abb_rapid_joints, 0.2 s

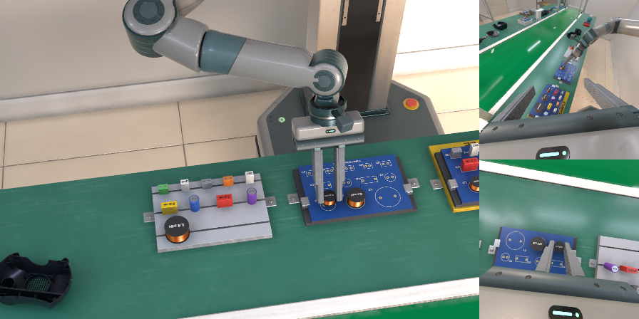R joints 67 50 -83 118 -129 79 71, 602 -246 48, 37 0 -93, 0 -100 0, 26. L joints 43 46 -14 119 -80 85 -1, 547 190 312, 19 -79 -58, -86 -42 29, 128. Torso joints 666. Base. Camera 1511 -536 1306, -63 8 -77, 15 99 -2
T_ROB_R: MoveAbsJ [66.5,49.8,-83.1,118.4,-129.4,79.5,70.6], vmax, fine, tool0;
T_ROB_R: g_MoveTo 25.5;
T_ROB_L: MoveAbsJ [42.6,46.3,-14.0,119.0,-80.1,85.2,-1.3], vmax, fine, tool0;
T_ROB_L: g_MoveTo 128.0;
Set_torso [666.5];
Set_base [0.0,0.0,0.0];

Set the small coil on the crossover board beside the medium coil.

T_ROB_R: MoveAbsJ [66.3,49.8,-83.2,118.3,-129.6,79.3,70.6], vmax, fine, tool0;
T_ROB_R: g_MoveTo 1.4;
Set_base [0.0,0.2,0.0];
